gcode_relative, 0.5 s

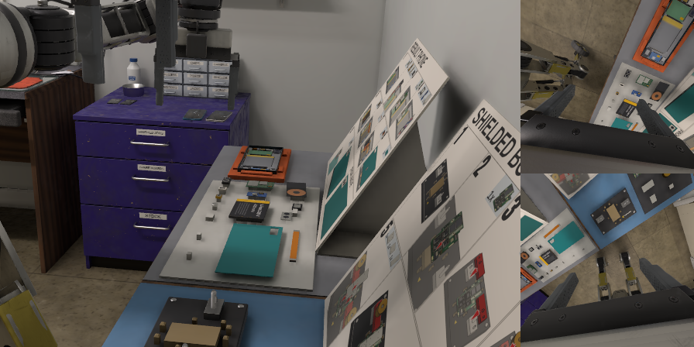R 404 -2 285, 0 0 -100, 0 -100 0, 110. L 256 350 161, -2 -5 -100, 87 48 -4, 110. Base. Camera 811 -517 394, -42 85 -33, 89 45 3

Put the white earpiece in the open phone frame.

T2 G91 G1 X-3.9 Y-11.4 Z-0.9 A2.4 B-0.9 C-7.6 S110.0
